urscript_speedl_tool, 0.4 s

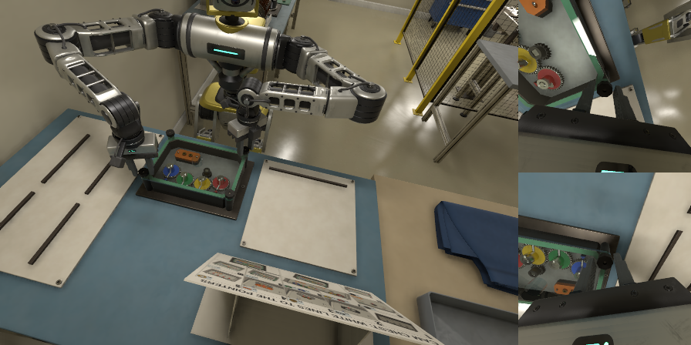R -268 602 467, 0 100 0, -98 0 -21, 33. L 19 603 583, 0 100 0, 76 0 65, 33. Base. Camera 692, 8 77 63, 99 -11 0

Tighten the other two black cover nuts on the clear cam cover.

speedl(in_tool([0.000, 0.001, 0.001, 0.00, 0.00, 0.25]), a=5) # right
rq_move(211) # right
speedl(in_tool([0.000, 0.000, 0.000, 0.00, 0.00, 0.24]), a=5) # left
rq_move(211) # left
set_base([0.000, 0.000, 0.000])
